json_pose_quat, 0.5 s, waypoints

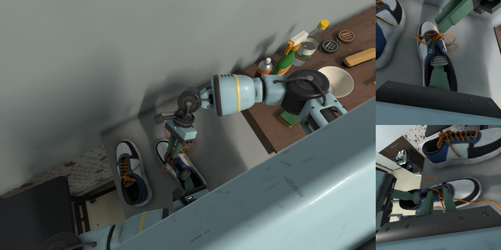R 481 -10 118, -30 68 -66, 94 10 -33, 24. L 371 6 91, 66 -20 -72, -27 -96 2, 0. Base. Camera 307 -37 744, 33 -11 -94, -59 -80 -11
{"right": {"position": [0.481, -0.010, 0.118], "rotation": [0.384, -0.657, -0.633, -0.141], "gripper": 0.024}, "left": {"position": [0.371, 0.006, 0.091], "rotation": [0.061, 0.920, -0.123, 0.366], "gripper": 0.000}, "base": [0.000, 0.000, 0.000]}

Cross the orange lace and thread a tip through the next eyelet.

{"right": {"position": [0.442, 0.002, 0.117], "gripper": 0.013}, "left": {"position": [0.367, 0.006, 0.081]}}
